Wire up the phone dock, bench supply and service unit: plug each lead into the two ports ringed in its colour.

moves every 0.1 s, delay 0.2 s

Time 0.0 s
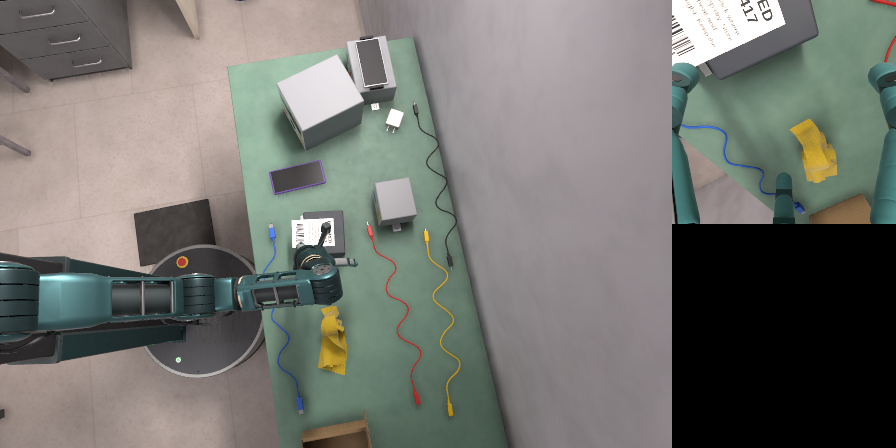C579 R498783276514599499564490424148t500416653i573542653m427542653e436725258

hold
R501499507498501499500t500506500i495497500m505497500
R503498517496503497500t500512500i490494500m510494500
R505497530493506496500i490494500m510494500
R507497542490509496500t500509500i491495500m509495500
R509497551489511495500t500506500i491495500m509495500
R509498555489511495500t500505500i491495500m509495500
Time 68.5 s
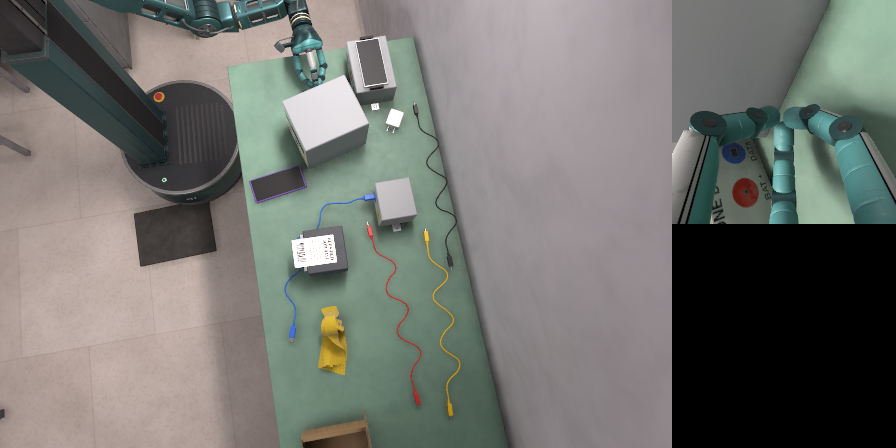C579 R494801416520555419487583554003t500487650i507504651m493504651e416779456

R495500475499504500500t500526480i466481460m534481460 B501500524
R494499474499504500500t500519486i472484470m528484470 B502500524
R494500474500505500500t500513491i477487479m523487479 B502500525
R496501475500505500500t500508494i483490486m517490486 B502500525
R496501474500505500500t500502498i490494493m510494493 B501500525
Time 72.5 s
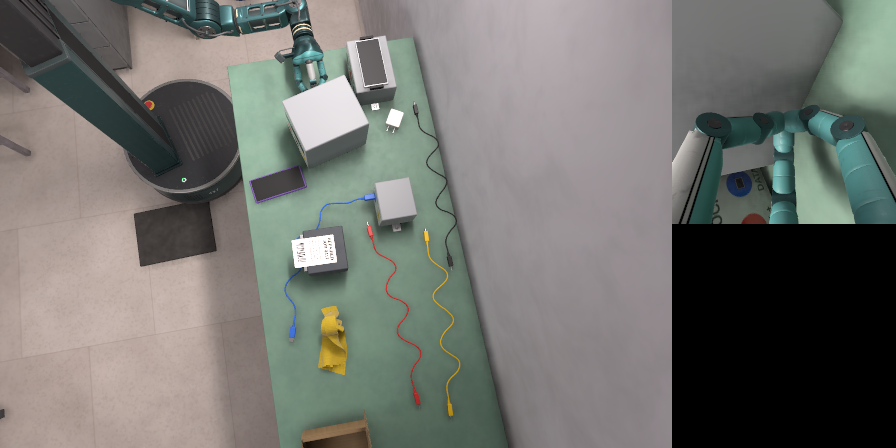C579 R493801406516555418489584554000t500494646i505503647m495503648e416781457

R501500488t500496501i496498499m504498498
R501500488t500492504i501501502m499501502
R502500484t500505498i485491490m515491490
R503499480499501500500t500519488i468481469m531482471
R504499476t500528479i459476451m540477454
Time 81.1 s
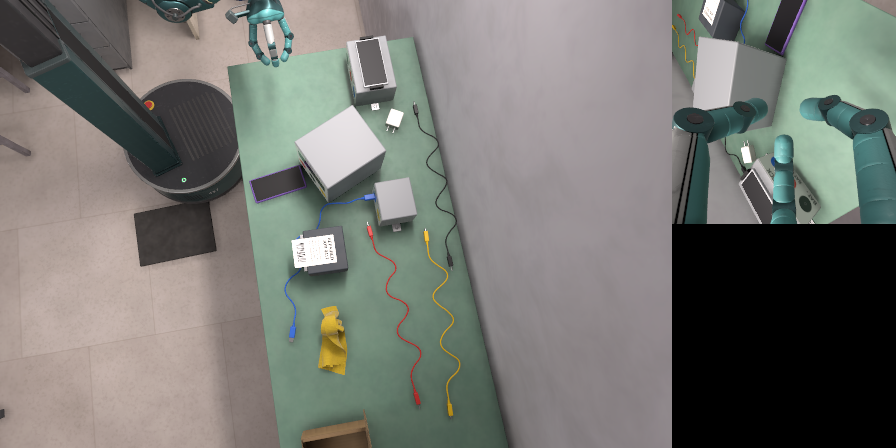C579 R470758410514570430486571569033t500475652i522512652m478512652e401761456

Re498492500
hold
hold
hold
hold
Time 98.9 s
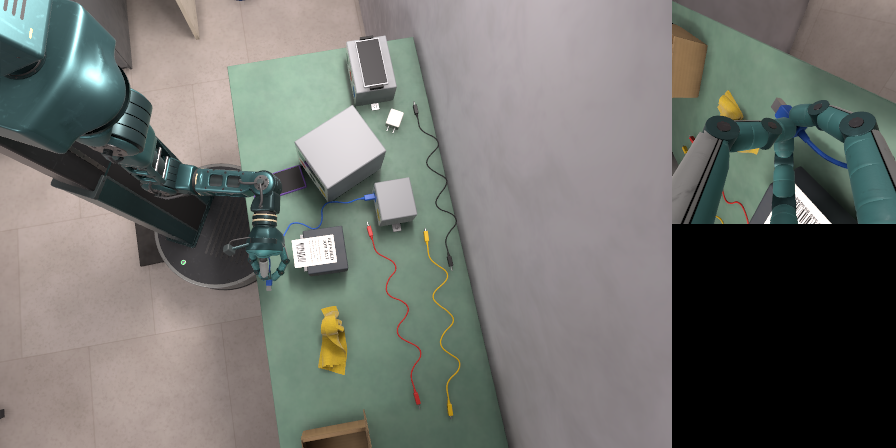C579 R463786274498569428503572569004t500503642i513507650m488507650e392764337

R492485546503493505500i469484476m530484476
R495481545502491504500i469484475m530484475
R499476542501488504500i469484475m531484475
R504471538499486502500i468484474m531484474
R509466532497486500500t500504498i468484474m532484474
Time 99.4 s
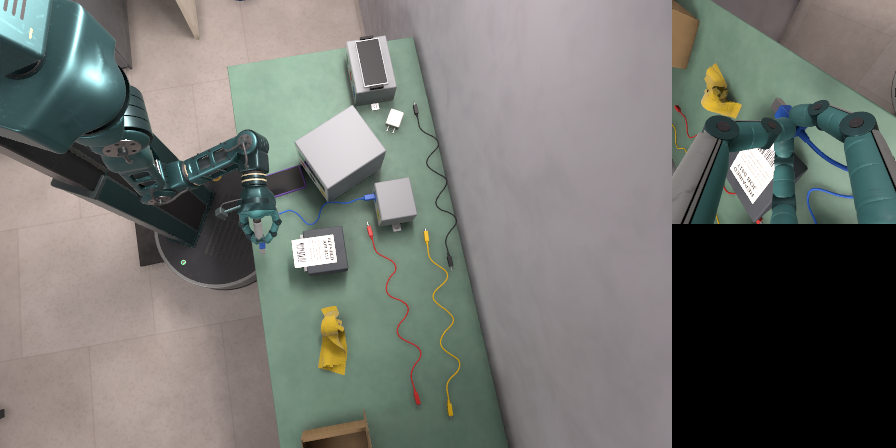C579 R460776296501572431488569571004t500502642i513507650m488507650e388763331

R513463525496486498500i468484474m532484474
R516462519495488496500i468484474m532484474
R519462515494490495500i468484474m532484474
R522463511493491495500t500503499i468485475m531485475
R524465509493493494500i469485475m531485475
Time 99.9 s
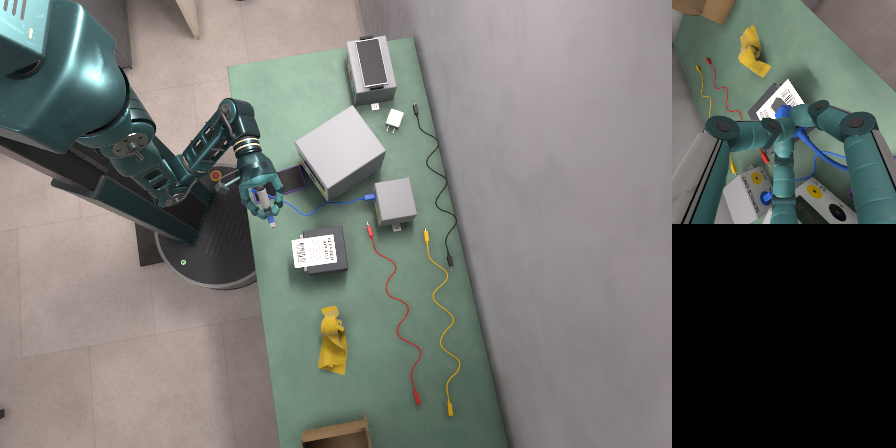C579 R469757308521567429474574562004t500502643i513507650m488507650e395764331

R527467508494494494500t500502499i469485475m531485475
R532470508495495495500i469486476m530486476
R536474509496496496500t500501500i470486477m529487478
R538478509497496497500i470487477m530487477
R540483509498496498500t500500501i470487477m530487477
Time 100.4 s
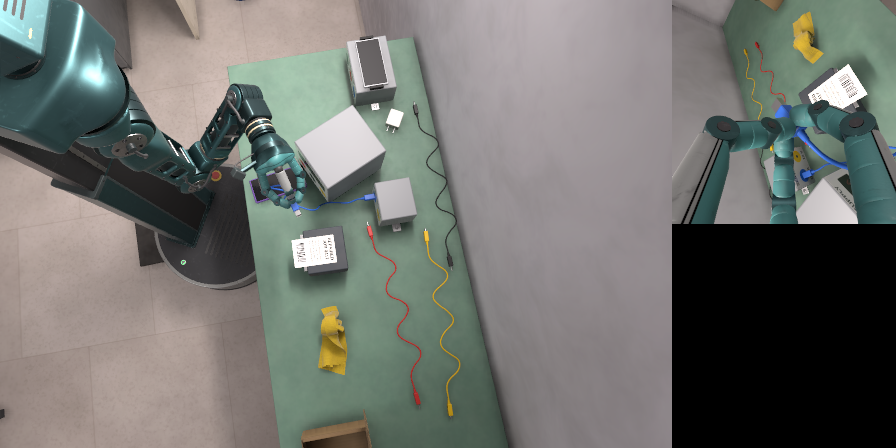C579 R486738311535558426474582551004t500502643i513507650m488507650e408764339

R542487510499496498500i470487477m530487477
R543491511501496499500i470487478m530487478
R542494511502496500500i471488479m528488479
R540496511502496501500t500499501i472489480m528489480
R537498511502495502500t500498501i472489480m527489480
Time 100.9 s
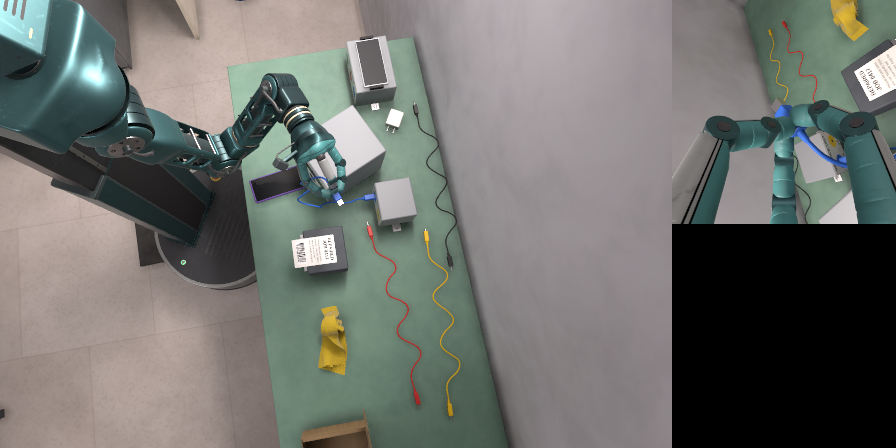C579 R509730314541557428473582550004t500502643i513507650m488507650e428759348

R533500511502495502500i472489480m528489480
R530502511503495501500i472489479m528489479
R529503512503495501500t500501500i470487477m530487477
R529503513502495501500t500502499i468486475m532486475
R528503514502495501500t500503499i467486474m532486474
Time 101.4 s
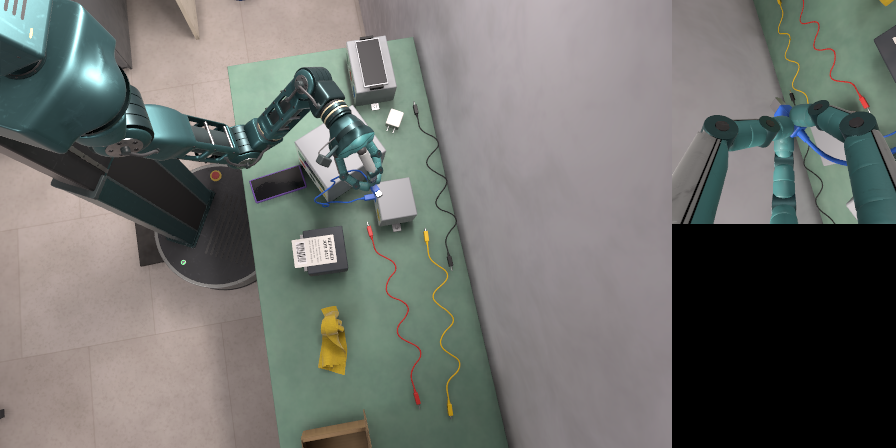C579 R529731318544562434466579551003t500501644i513507650m488507650e442753351

R527505514502494500500i468486474m532486474
R526506515502494500500t500502499i468487475m531487475
R524507516502493500500i469487476m531487476
R522507518502493499500t500501500i470488477m530488477
R521508519501492498500t500500501i470488478m530488478
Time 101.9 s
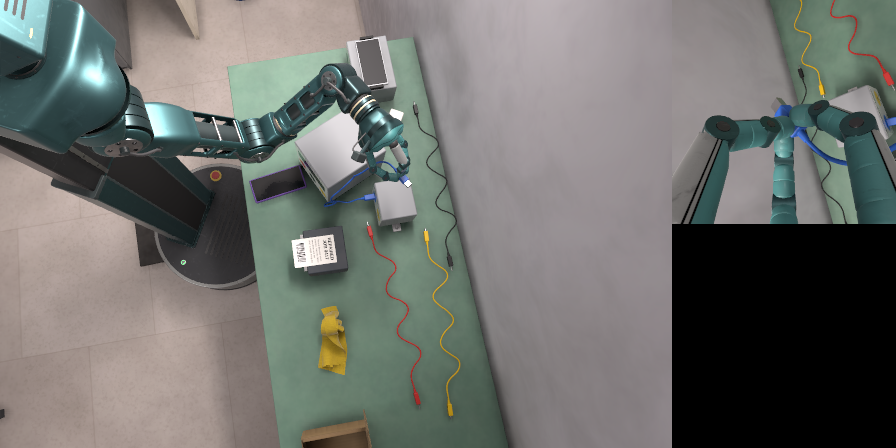C579 R546734325548565441459576551003t500501644i513507650m488507650e450747353

R519508521501492497500i470488478m530488478
R517508522501491496500t500499501i471488479m529488479
R514508523500491495500t500498502i472489480m528489480
R511508524499490495500t500497502i473490481m527490481
R509508526499490495500t500497502i473490481m527490481
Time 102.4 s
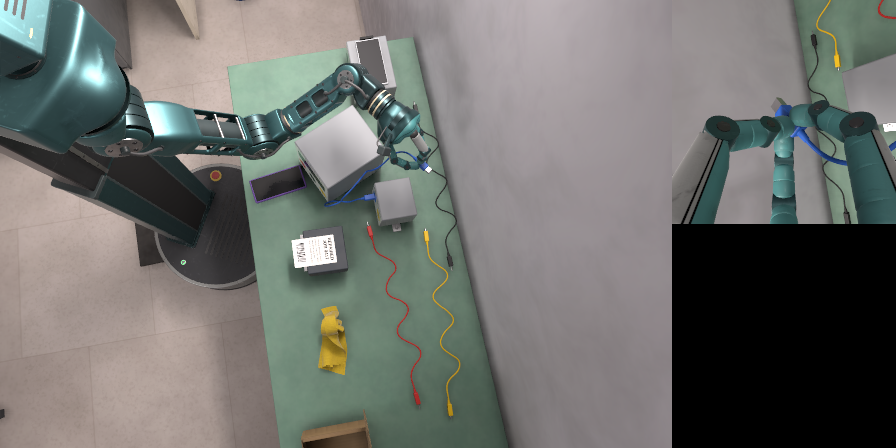C579 R558743335556566450452575545003t500501644i513507650m488507650e453745354

R506508528499489495500t500497502i474491482m526491482
R503507529499489495500i474491482m526491482
R501506530499489495500t500499501i473490482m526490482
R498506531499489495500i474490482m526490482
R495507531499489495500i474490482m526490482
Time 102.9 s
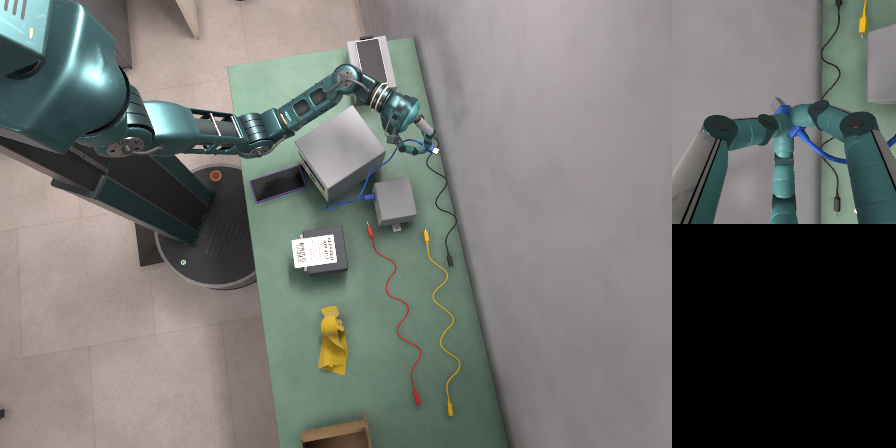C579 R564752349567562459447578533004t500498646i513507650m488507650e449747356

R493507531499490496500i474491483m526491483
R491507531499491497500i474491483m526491483
R489506531499491498500i475491483m525491483
R488507529499492498500i475491483m525491483
R488505525500494499500i475491484m525491484
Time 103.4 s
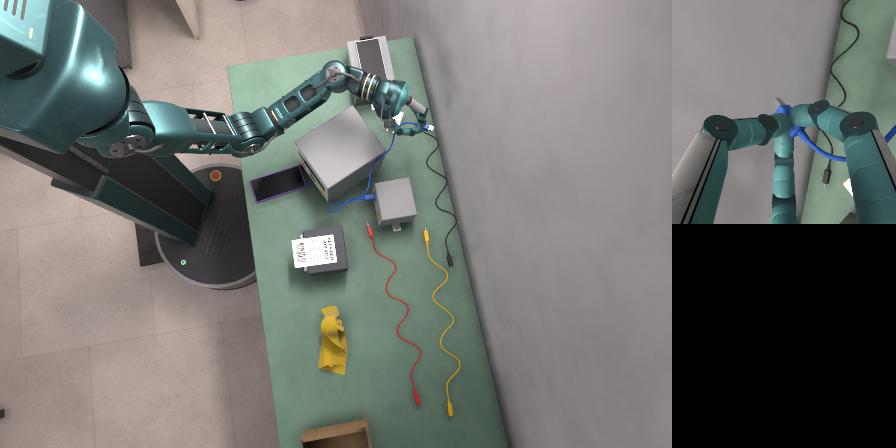C579 R562759366576558471446581521004t500498646i513507650m488507650e443750358

R490503519500495499500i475491484m525491484
R493500509i475491484m525491484
R496500503i475491484m525491484
Ri475491484m525491484
Ri475491484m524491484
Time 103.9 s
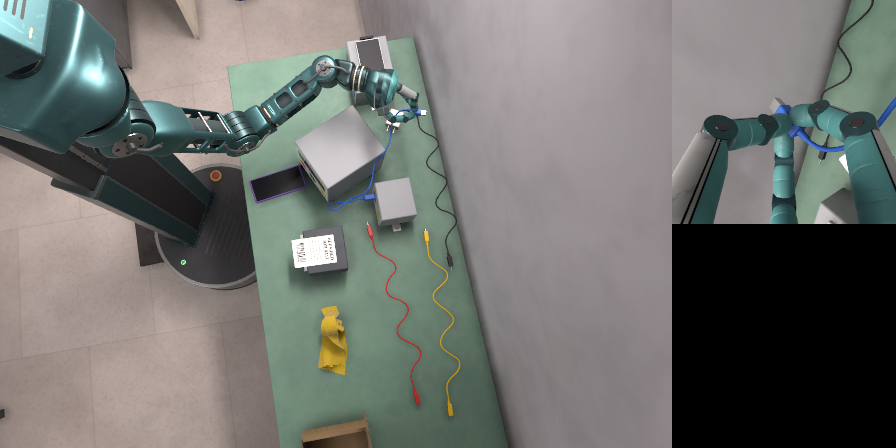C579 R558761375579557478445582516004t500498646i513507650m488507650e439752359

R500499498500501501500i476491484m524491484
R505500490500502502500i476491484m524491484
R511498481501503503500t500500499i475491484m524491484
R515497475502503504500i475491484m525491484
R516496474503503505500t500501499i474491483m526491483
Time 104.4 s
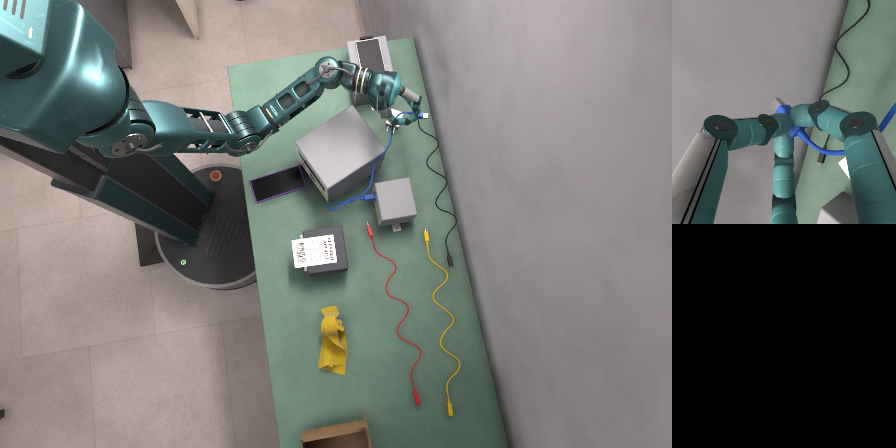C579 R560762372577559477443580517004t500498646i513507650m488507650e441752359

R514499476504503505500t500508494i475485482m525486482
R511503481504503504500t500511492i471483478m528484478
R506509489504502503500i471483477
R503510497504501502500t500506496i470483476m529483477
R501510502504501502500t500505497
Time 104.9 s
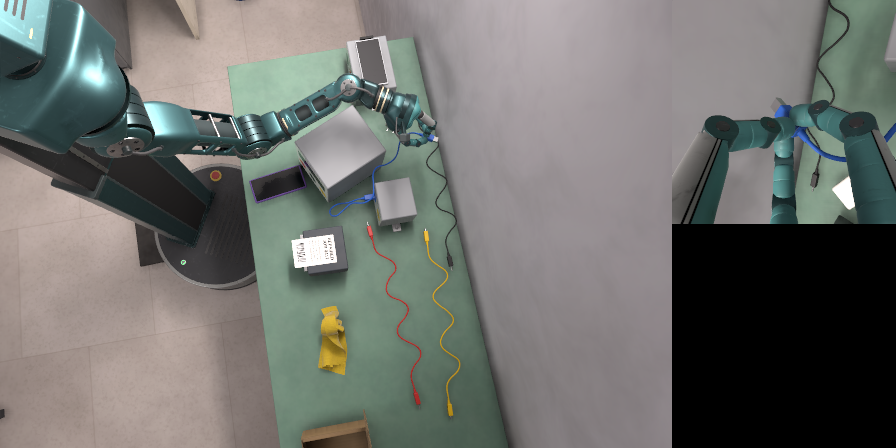C579 R568769360567570476434571524004t500502643i513507650m488507650e448748355

R501506503504501501500i469483475m530483476
R502500503505500499500i469483475
R503491502504500497500t500504497i470483475m530484476
R503481502503500495500t500504498i470484476m530484476
Rt500503498i470484476m530484476
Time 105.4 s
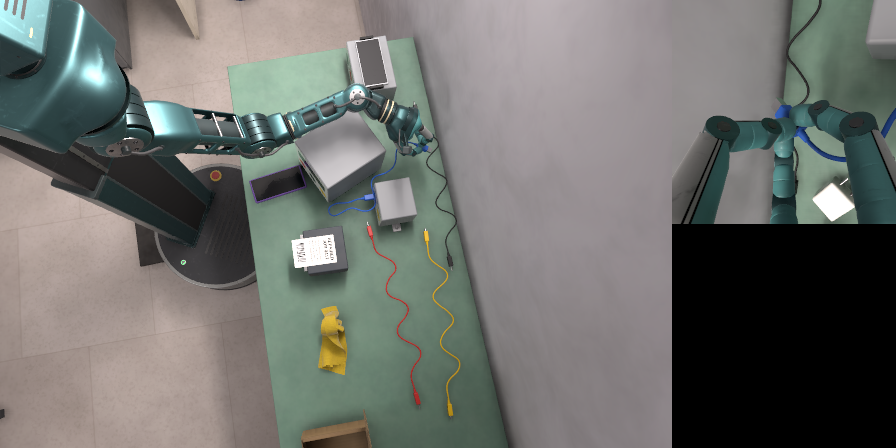C579 R567785360558579479426561528004t500503642i513507650m488507650e451746355

Ri470484476m530484476
Ri470484476m530485477
Rt500503499i470484476m530485477
Rt500502499i470485476m530485476
Ri469485476m530485476
Ri469485476m530485476
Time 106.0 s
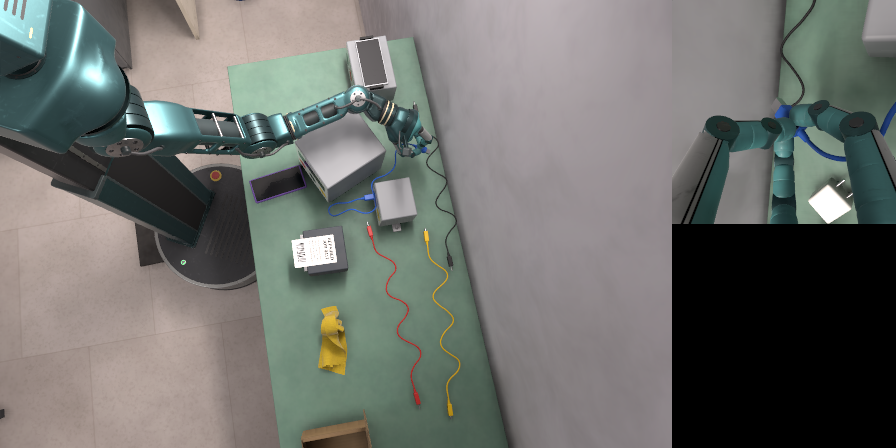C579 R567786360557580479425560528004t500502643i513507650m488507650e451746355

Ri469485475m530485476
Ri469485475m530485476
R504471502t500502500i469485476m531486476
Ri469485475m531486476
R501472509t500501500i469485475m531486476
R498474518503501493500i470486477m530487477
R496477525503501492500t500500501i471487478m529488478
R495478528502500491500t500499501i471488479m528488479
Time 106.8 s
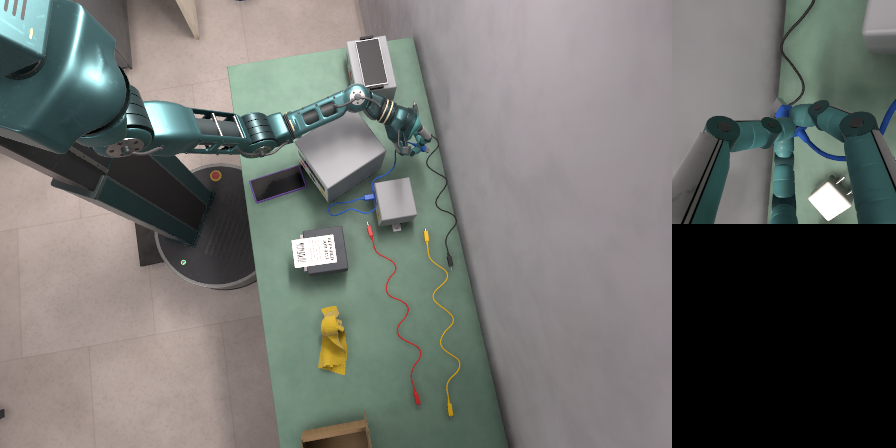C579 R566786362557580479425560528004t500502643i513507650m488507650e451746356

R494478529i471488478m529488478
R494479528502500492500t500498501i471488479m528489480
R494479528502500492500i471488478m528488479
R492479528502501492500t500499501i471488478m529488479
R490478527502503493500t500501500i469487476m531487476
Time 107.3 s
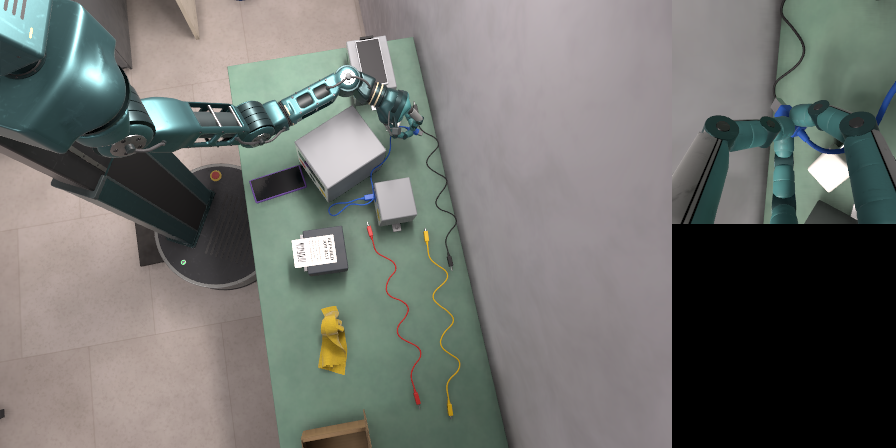C579 R562788375560577478428564527003t500501644i513507650m488507650e450745362

R488476526502505493500t500502499i468486474m532486475
R487474524502505494500i468486474m532487475
R485474522502505494500t500501500i469487476m531487476
R483475520i469487476m531487475
R481478519502503495500i468487475m531487475
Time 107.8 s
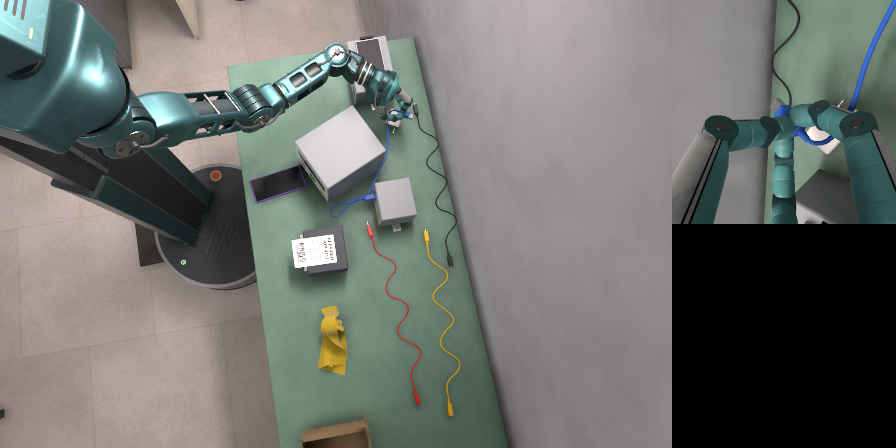C579 R555786387561574473432567530003t500501644i513507650m488507650e449742370

R479483516t500500501i469487477m530488477
R477487515501499497500i470488477m530488478
R476489514500497497500t500499501i470488477m530488478
R476491513500496497500t500498501i471489478m529489479
R474495512500494497500t500497502i472489480m528490480
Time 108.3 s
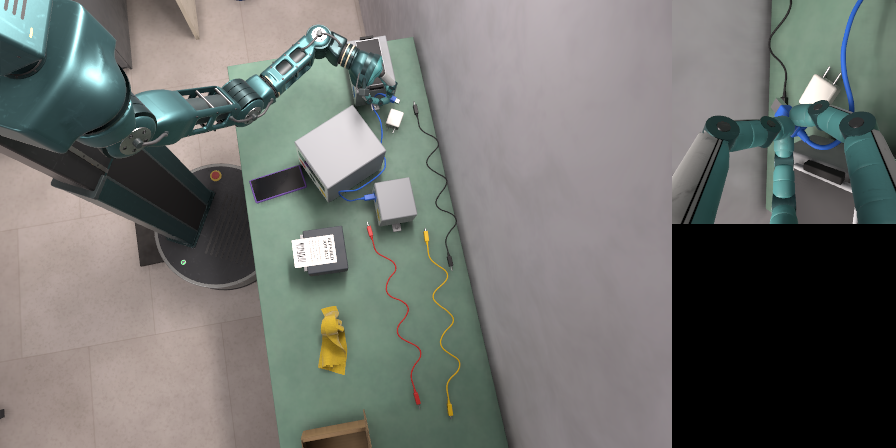C579 R545781396564572472436570532003t500501644i513507650m488507650e443743375

R474497510500493497500t500497502i472490480m527490480
R474498508499492497500t500499502i470488478m530488478
R474499507499492496500t500500501i470488478m529488478
R474501505499492496500i471489479m529489479
R475502504499492496500t500499500i472490480m527490481
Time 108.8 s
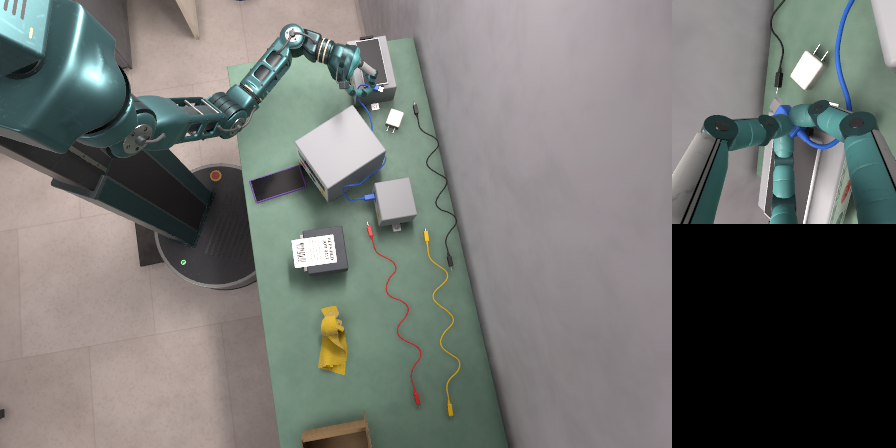C579 R533778402571568480436573525003t500499646i513507650m488507649e432751370

R476504504499491497500t500497501i474491482m526491483
R477505504498491497500i475491483m525492484
R478508504498492497500t500499501i473490481m527490482
R479512504498492497500t500510493i474485481m525485481
R480516504498491498500t500512491i472484479m527484479
